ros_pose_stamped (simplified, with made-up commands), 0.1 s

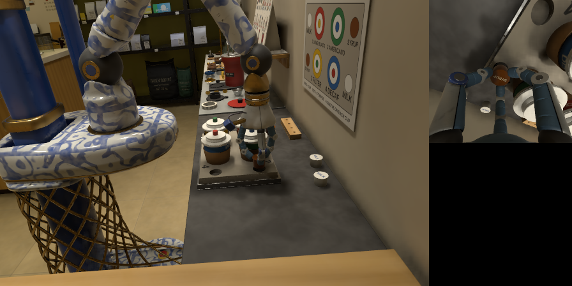R 462 -114 74, 0 -1 -100, -5 100 -1, 30, tips 0 -24 146, 20 11 146, -20 11 146. Base. Camera 369 -808 453, -3 90 -43, 100 -1 -9
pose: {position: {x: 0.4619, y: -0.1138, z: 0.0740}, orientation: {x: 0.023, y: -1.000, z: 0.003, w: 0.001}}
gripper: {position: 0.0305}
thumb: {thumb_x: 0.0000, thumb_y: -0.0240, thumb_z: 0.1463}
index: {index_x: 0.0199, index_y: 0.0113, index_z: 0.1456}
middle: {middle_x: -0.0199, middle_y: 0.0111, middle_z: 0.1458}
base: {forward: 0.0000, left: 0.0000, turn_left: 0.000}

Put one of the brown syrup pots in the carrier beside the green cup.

pose: {position: {x: 0.4615, y: -0.1140, z: 0.0735}, orientation: {x: 0.023, y: -1.000, z: 0.003, w: 0.001}}
gripper: {position: 0.0157}
thumb: {thumb_x: 0.0000, thumb_y: -0.0140, thumb_z: 0.1424}
index: {index_x: 0.0083, index_y: 0.0044, index_z: 0.1404}
middle: {middle_x: -0.0079, middle_y: 0.0041, middle_z: 0.1400}
base: {forward: 0.0001, left: 0.0001, turn_left: 0.000}
